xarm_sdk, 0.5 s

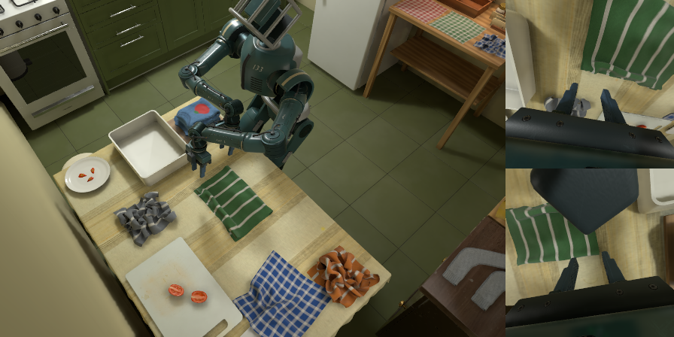R 357 176 915, 29 10 -95, 19 -98 -5, 44. L 511 208 907, 18 10 -98, -19 98 7, 44. Base. Camera 806 1071 2180, -32 -48 -82, -84 54 1
right.set_servo_cartesian([356.8, 175.8, 914.7, -177.0, -17.7, 10.0])
right.set_gripper_position(343)
left.set_servo_cartesian([511.4, 208.5, 907.5, 176.0, 11.3, -170.1])
left.set_gripper_position(336)
base.move(0.0, 0.0, 0.0)

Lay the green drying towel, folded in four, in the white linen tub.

right.set_servo_cartesian([356.7, 177.6, 862.8, -177.0, -17.7, 10.0])
left.set_servo_cartesian([511.9, 206.3, 857.7, 176.0, 11.3, -170.1])
base.move(0.0, -0.1, 0.0)
